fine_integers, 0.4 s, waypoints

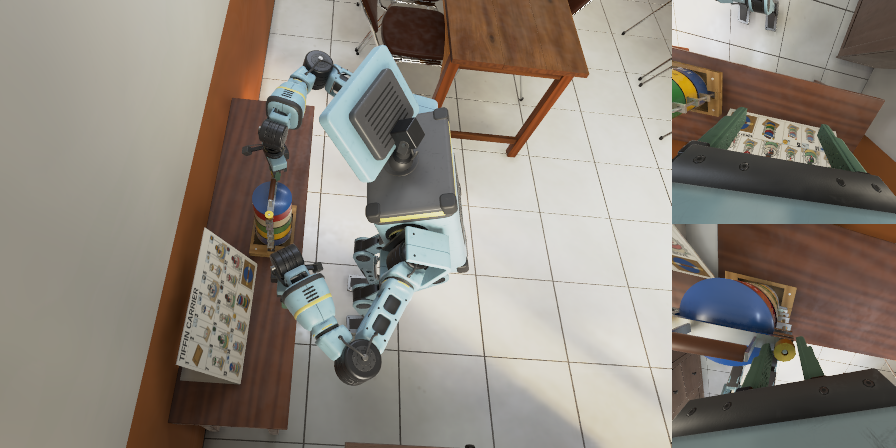R 469 -89 279, 0 -1 -100, 43 -90 1, 34. L 390 310 268, -1 -1 -100, 0 100 -1, 100. Base. Camera 354 791 1586, -7 -47 -88, -99 -4 10
46915,-8925,27883,30554,6862,7,3427,39047,31042,26830,-2,-31358,186,9957,0,0,0

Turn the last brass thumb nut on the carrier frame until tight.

46901,-8964,27850,30301,7912,19,1727,39037,31059,26876,-5,-31364,184,9957,7,7,0
